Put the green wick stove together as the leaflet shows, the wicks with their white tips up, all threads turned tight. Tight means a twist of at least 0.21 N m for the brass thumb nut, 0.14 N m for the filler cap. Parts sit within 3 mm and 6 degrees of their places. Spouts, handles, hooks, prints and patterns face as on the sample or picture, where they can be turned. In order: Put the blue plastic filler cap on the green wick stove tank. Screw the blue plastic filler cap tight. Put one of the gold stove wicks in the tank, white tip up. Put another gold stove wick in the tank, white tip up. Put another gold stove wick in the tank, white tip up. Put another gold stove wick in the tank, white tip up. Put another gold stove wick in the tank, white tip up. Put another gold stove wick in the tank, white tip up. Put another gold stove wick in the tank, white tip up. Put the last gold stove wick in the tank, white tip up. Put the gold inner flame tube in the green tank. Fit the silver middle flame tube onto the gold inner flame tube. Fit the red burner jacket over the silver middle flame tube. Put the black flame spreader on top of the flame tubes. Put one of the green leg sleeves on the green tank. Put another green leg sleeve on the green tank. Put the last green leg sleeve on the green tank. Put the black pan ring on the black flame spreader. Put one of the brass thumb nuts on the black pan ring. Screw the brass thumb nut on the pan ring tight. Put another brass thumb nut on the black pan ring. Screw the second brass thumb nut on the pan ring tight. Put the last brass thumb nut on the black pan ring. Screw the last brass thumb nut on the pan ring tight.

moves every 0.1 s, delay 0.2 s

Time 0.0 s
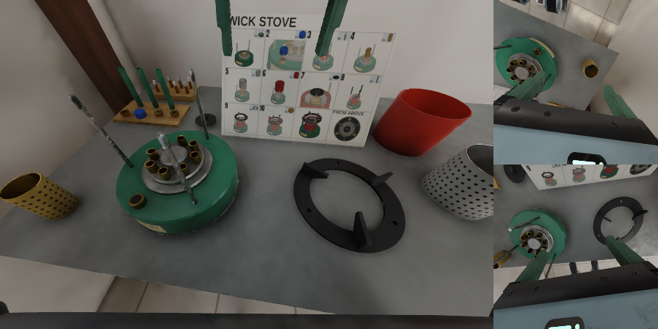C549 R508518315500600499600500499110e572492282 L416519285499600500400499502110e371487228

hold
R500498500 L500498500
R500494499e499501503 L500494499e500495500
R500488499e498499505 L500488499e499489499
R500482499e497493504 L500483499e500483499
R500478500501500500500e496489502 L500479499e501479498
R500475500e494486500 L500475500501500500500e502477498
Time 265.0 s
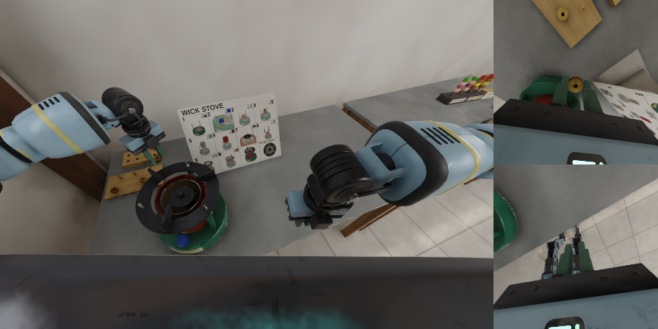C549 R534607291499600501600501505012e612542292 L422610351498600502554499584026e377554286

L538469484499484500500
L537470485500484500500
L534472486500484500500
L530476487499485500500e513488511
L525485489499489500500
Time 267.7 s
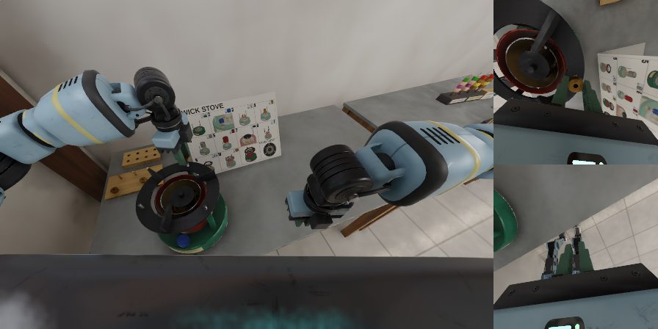C549 R534607291499600501600501505012e612542292 L452596338499600501511499599026e387550296

L499505500
L500505500
L500506500500500501490
L500506500
L500506500500500500500
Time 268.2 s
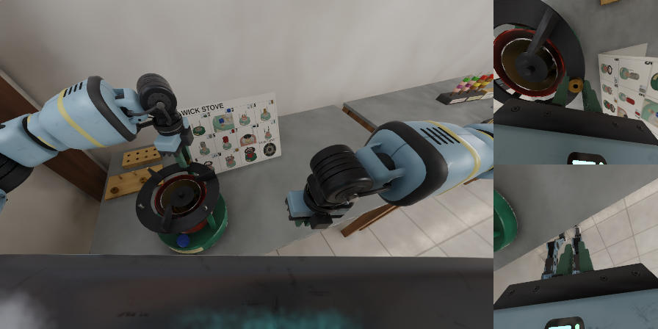C549 R534607291499600501600501505012e612542292 L451599338499600501511499599026e387551295

L500506500
L500507500
L500500500
hold
hold
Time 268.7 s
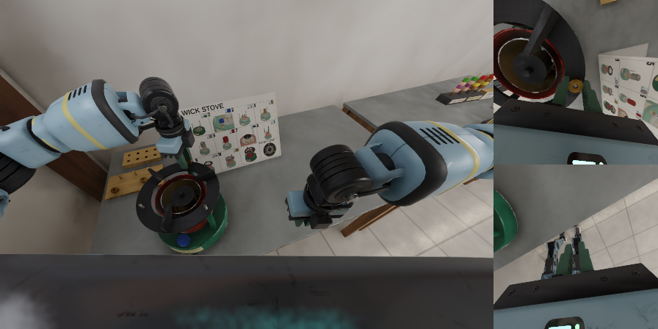C549 R534607291499600501600501505012e612542292 L451600338499600501511499599026e387552296

hold
hold
hold
L500501500500516500500
L500501500500533500500
L500501499499545500500
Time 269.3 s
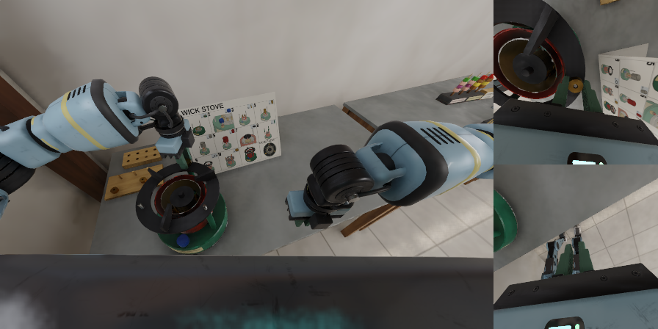C549 R534607291499600501600501505012e612542292 L452600338499600501514499599025e387552295

L500501499499551500500
L500501499499554500500
L500501499499555500500e500496500
L500501499499555500500
L500501498500556500500
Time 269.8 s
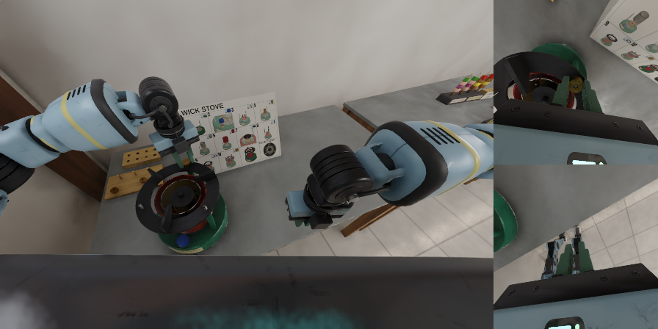C549 R534607291499600501600501505012e612542292 L452600338499600501587500550025e387552295

L499501498500555501500
L499501498499555501500
L499501498499555501500
L499501498499555501500e499495500
L498501498499555501500
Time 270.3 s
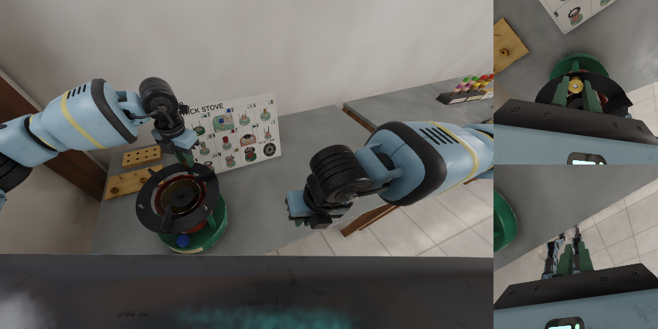C549 R534607291499600501600501505012e612542292 L452600338499600501587501451025e387551295

L498501498499556501500
L498501499499555501500
L498501499500555501500
L498501499500555501500
L498501499499555501500e499496500
